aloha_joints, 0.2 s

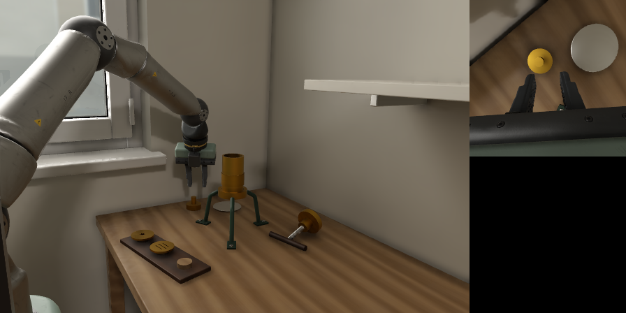R joints 40 47 -20 77 28 47 143, 475 -522 92, 24 -14 -96, -53 -85 -1, 32. Torso joints 531. Base. Camera -499 -80 411, 84 -49 -22, -50 -86 2
[0.704, 0.812, -0.341, 1.336, 0.487, 0.812, 2.492, 0.29, 0.531, 0.000, 0.000, 0.000]

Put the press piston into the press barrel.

[0.700, 0.826, -0.312, 1.355, 0.507, 0.743, 2.452, 0.29, 0.531, 0.000, 0.000, 0.000]
